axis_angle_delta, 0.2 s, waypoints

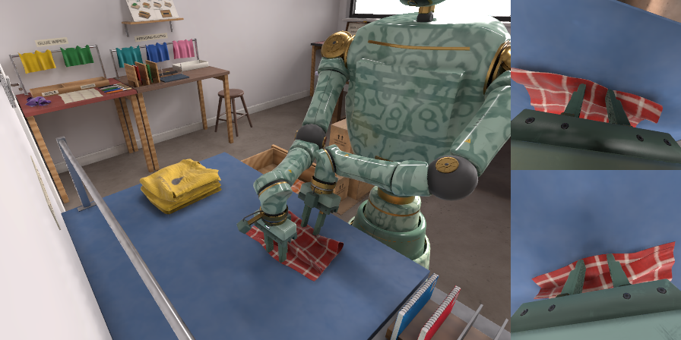R 546 -71 774, -4 0 -100, -3 -100 0, 39. L 402 -70 776, 29 -2 -96, 3 100 -1, 36. Base. Camera 971 353 1376, -57 -66 -50, -74 67 -4

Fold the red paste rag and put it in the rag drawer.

right position: -0.1 0.0 -0.3; rotation: -0.01 1.00 0.01 0.5; gripper: 3.4
left position: 0.1 0.0 -0.2; rotation: -0.60 0.33 -0.73 0.1; gripper: 3.2
base: 0.0 0.0 0.0
